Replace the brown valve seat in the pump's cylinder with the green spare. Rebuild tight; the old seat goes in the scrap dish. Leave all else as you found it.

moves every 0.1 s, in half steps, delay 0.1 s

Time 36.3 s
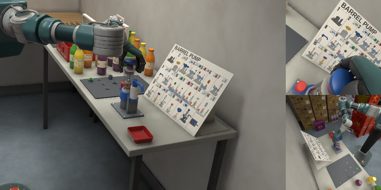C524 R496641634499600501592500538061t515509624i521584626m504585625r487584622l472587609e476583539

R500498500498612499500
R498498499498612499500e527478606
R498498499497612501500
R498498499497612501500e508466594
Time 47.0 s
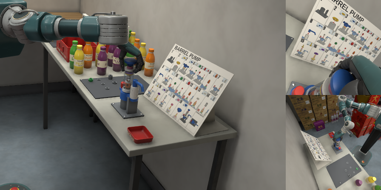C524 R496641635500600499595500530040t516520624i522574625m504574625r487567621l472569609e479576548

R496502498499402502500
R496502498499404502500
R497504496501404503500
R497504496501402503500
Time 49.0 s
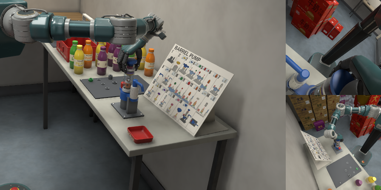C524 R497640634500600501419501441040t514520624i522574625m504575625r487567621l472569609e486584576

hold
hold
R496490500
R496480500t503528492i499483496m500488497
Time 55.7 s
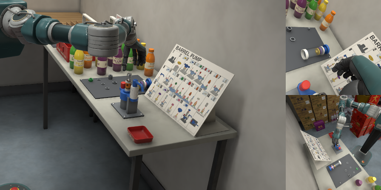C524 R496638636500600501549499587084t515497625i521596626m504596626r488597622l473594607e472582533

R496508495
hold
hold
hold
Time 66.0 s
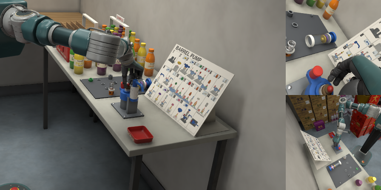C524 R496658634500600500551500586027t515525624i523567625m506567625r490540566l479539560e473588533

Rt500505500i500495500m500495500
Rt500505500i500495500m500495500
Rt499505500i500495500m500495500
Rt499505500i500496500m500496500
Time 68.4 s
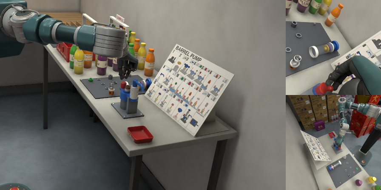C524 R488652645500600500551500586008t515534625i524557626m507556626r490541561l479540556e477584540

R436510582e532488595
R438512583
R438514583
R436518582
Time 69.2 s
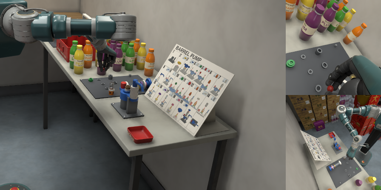C524 R462659680500600500551500586008t515534625i524557626m507556626r490541561l479539556e486583585

R440528577e481524598
R443532572e473522592
R454532560e475524575
R465532543
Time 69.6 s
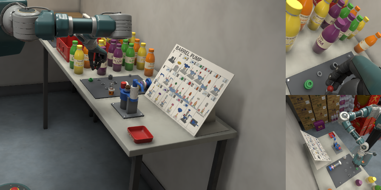C524 R450666696500600499551501586008t515534625i524557626m507556626r490541561l479539556e482588606

R481524524
R489524508
R496514500
hold
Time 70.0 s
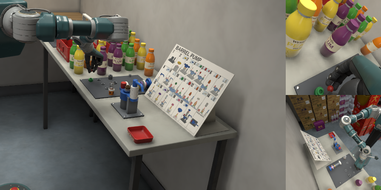C524 R447672700500600500551500586008t515534625i524557626m507556626r490541561l479539556e479593614

hold
R498514504
R500530504
R498536504e496516507
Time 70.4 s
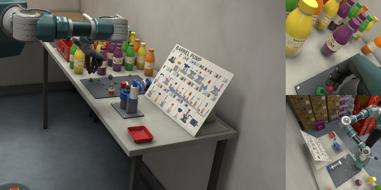C524 R447674701500600500551500586008t515534625i524557626m507556626r490541561l479539556e479594614

R499530502
R497520501
R496514498
hold
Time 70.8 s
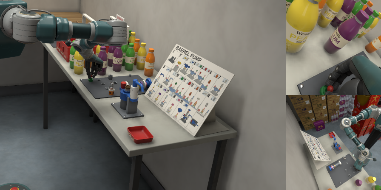C524 R447680701500600500551500586008t515534625i524557626m507556626r490541561l479539556e478598616

R498502499
hold
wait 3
Rt501502499i500498499m500499499
Rt501500500i500499500m500499500
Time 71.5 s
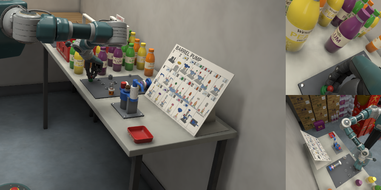C524 R447680701500600500551500586008t515534625i524557626m507556626r490541561l479539556e478599616

Rt500499500i500501500m500501500
Rt500499500i500502500m500502500
Rt500498500i500503500m500503500
Rt500497500i500503500m500504500
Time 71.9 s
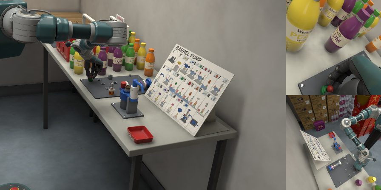C524 R447680701500600500551500586011t516532625i524558626m507557625r490541561l479539556e478599616

R497488501t500492500i500509500m500510500r500500502l500500502
R499476497t500488500i499513500m500514500
R506464488i499513500m500513500r500500502
R516456472r500500502l500500502
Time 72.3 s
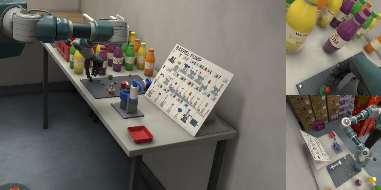C524 R447677700500600500551500586032t515523625i524570626m507570626r490541563l479539557e478597615

R534452450r500500502
R548454428e530462414
R555458418r500499501
R558462417i500499500e521468394
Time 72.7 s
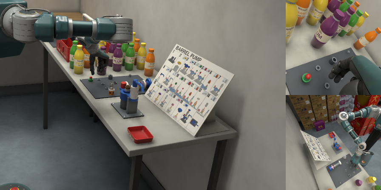C524 R456667689500600500551500586041t515519625i523575626m507575625r490541565l478539559e483591602

R558468417r500500501e513474390
R558466417e505474388
R557468415e497478386
R558474413e489486385
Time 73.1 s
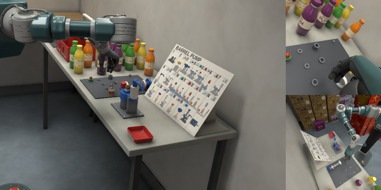C524 R469660671500600500551500586041t515519625i523574626m507575625r490540566l478539559e486584579

R560476414e481494383
R560476414e473498390
R560478414e467502393
R560484414
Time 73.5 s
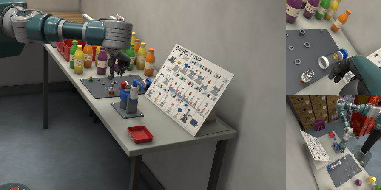C524 R483655652500600500551500586041t515519625i523574626m507575625r490540566l478539559e483583554

R557490419
R548500428
R532518451
R515534474
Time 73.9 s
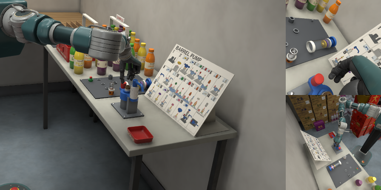C524 R495654636500600500551500586041t515519625i523574626m507575625r490540566l478539559e474586535

R504536493
R498528499
R497514501
hold
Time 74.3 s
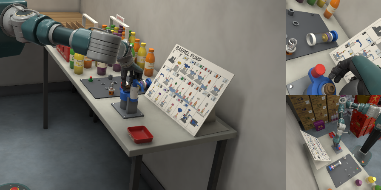C524 R496661634500600500551500586041t515519625i523574626m507575625r490540566l478539559e474588534

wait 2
Rt500506500i500494500m500495500
hold
Rt500506500i500493500m500494500
Rt500505500i500493500m500494500
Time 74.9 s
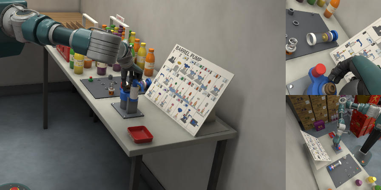C524 R496661634500600500551500586032t515523625i523570626m507571626r490540566l478539559e474588534

Rt499505500i500493500m500494500
R497500501t499505500i500493500m500494500
Rt500505500i500498500m500494500
R497500501t500500499i500499499m500494500
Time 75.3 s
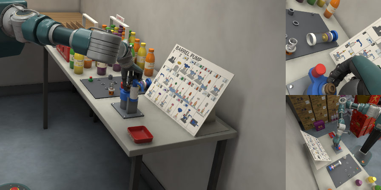C524 R496661634500600500551500586020t515528625i524563626m507564626r490540566l478539559e474588534

Rt501505499i500495499m500498499
R496498500t501509498i499492498m499497498r500500498l501500499
R496490500t501512497r500500497l501500497
R496478498t501510497
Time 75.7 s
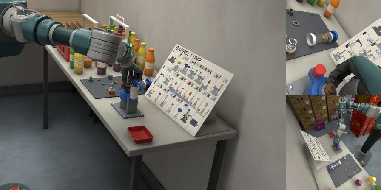C524 R496661634500600500551500586018t515529625i524561626m507562626r490540566l479539559e474588534

R494462495r500500497
R489448486500498500500i499493498r500500497l500500498
R478440464500494500500t501510498m500496498l500500498
R466442440500490500500r500500497l500501498
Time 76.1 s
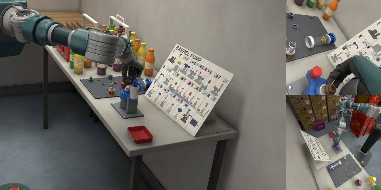C524 R495654633500600500551500586017t515530624i524561626m506562625r490540562l479540556e472587531

R461460417500488500500t501511497l500501498
R463482405499486502500t501513497i499492498r500500497l500501498e410558416
R470502400499486502500t502513496i499492497m500496498r500501497l500501498e402562423
R479514400500484500500m500495498l500501498e399554435
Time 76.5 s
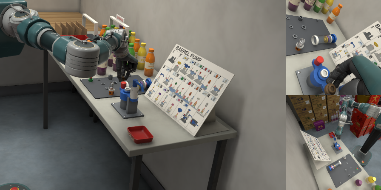C524 R489645616500600500543500590017t514530624i524561626m506562625r490540559l479541553e457595514

R494526398499484502500e402542446
R505534402499484502500r499501499e414538461
R519544409500484500500e434528475
R532550415498484499500e456516484
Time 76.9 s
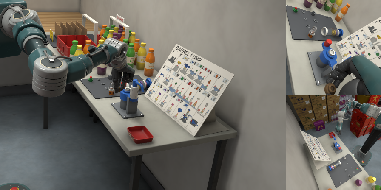C524 R487649598500600501534499594017t514530624i525561626m506562625r491541557l478542551e437605503

R544554426498484499500i498492498r500502499e484512496
R555558436500484500500e509506505
R565560448500486500500e529504513
R567560458498488499500e542502519
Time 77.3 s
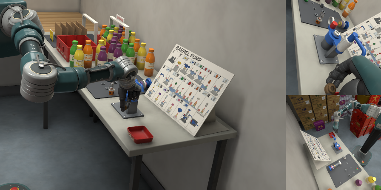C524 R496661578500600501522499598017t514530624i525561626m506562625r490543556l478542551e432608501

R559552472498492499500
R547542483499494497500
R527532491
R511524497t503511498m500496499
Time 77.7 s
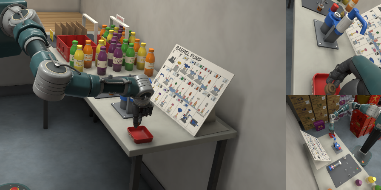C524 R510673572500600501515499599017t514530624i524561626m506562625r490543556l478542551e441608506

R503512499t503509498m500497499
Ri498492498
R497498501i498493498
Rt501510498
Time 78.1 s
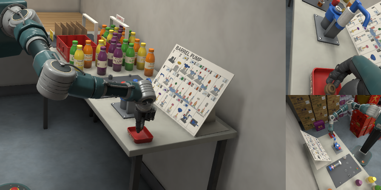C524 R511676571500600500515500599017t515529625i524561626m506561625r490543556l478542551e443607507

R498500504
R504510509e521486508
R512522513500498500500t502511497i499492497e535476515
R509530509e537472516
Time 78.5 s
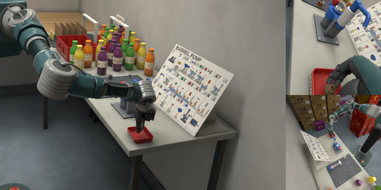C524 R512677572501600501515499599017t515529625i524561626m506561625r490543556l478542551e444606507

R504530505e529478515
R499524502e518482509
R497514501
Rt502512497
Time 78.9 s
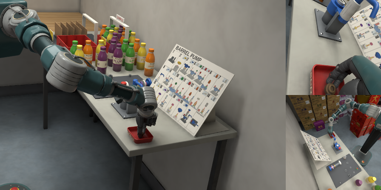C524 R514684573500600500514500599017t515529625i524561626m506561625r490543556l478542551e450601510

R498500499
hold
Ri498491498m500496499
Rt502510498i498493498m500497499
Rt500503499i499498499m500499499
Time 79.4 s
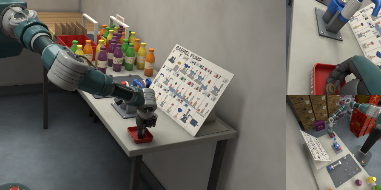C524 R514685573500600500514499599017t515530625i524561626m506561625r490543556l478542551e450601510

Rt500499500i500501500m500501500e507490504
Rt500499500i500501500m500502500
Rt500498500i500502500m500502500
Rt500498500i500503500m500503500e505490503
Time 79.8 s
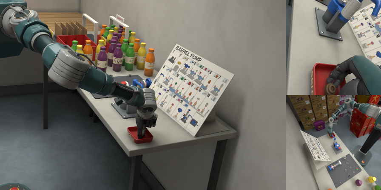C524 R514685573500600501514499599020t514528625i524562626m506563625r490543556l478542551e451599510

R497498501t501495500i500508500m500505500r500499501l500499501
R496488503t501493500i500510499m500506500r500499502l500499504
R496474503t501493500i500509499r500498506l500499503e494492495
R496456500t500499499i500503499r500499504l501499505e491484491
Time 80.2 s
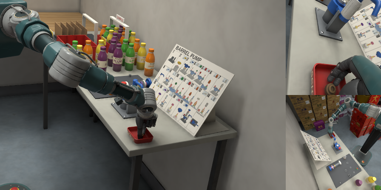C524 R514684573500600500514500599030t515523625i524569626m506568625r490542557l478541552e451598510

R494440504t500502500i500499500r500499507l501499504
R481424515499502502500r500499505l501499504
R468414528500504500500i500498500r500499503
R450422544500504500500i500499500r500500502
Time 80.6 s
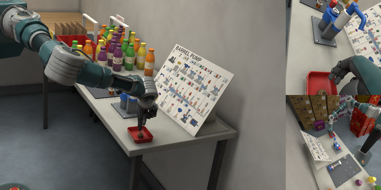C524 R512672574500600500515500599034t515522624i524571625m506570625r490541564l479539558e447596507

R438436560500504500500r500500501l500500501
R434452572499504502500e489500495
R433464578499504502500
R433474583500506500500
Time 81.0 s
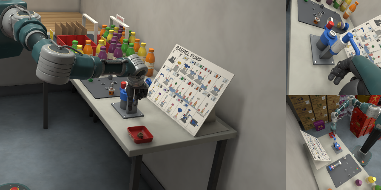C524 R502659584500600500517500598033t515523625i524571625m506570625r490540566l479539559e442595504

R431482586500506500500
R435486588500506500500
R436492591500506500500
R439496593502506501500
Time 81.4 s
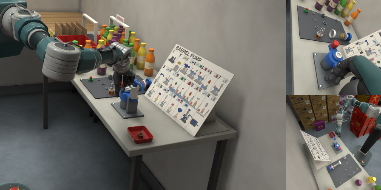C524 R486654603500600499522501598033t515523625i524571625m506570625r490540566l479539560e447593507

R441500593502506501500
R445502595500508500500
R444506597500508500500
R447508599500508500500
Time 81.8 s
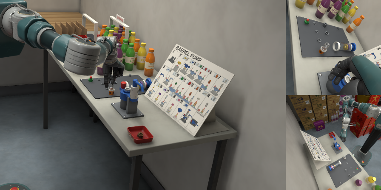C524 R474654623500600500526500597033t515523625i524571625m506570625r490540566l479539560e462591519

R450510598500506500500
R455510598503506499500e568494618
R456512599503508499500
R458514600500508500500
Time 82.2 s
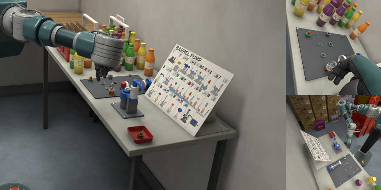C524 R463656644500600500530500595033t515523625i524571625m506570625r490540566l479539560e478591542

R458518600500506500500
R463520600501506498500e521518625
R464522601e510514626
R467524600500504500500
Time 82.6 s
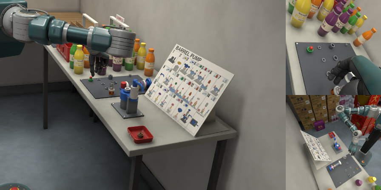C524 R455660665500600500535500594033t515523625i524571625m506570625r490540566l479539560e486593571

R471526600500506500500
R474530599
R478536596503504499500
R483538581e476524578
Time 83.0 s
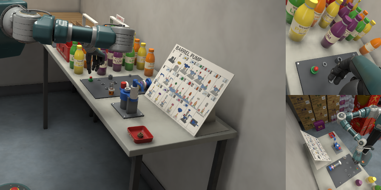C524 R449666687500600499538501593033t515523625i524571625m506570625r490540566l479539560e485598596

R489538562e477524558
R495534536e485520533
R498528513500502500500e491520513
R499514502e496512503
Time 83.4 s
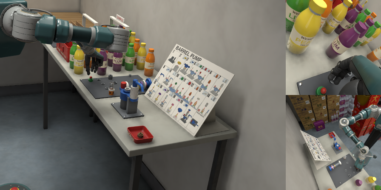C524 R447674701500600500539500592033t515523625i524571625m506570625r490540566l479539560e480603609

Re500502500
hold
hold
R496518498t500497499i500503500m500503500
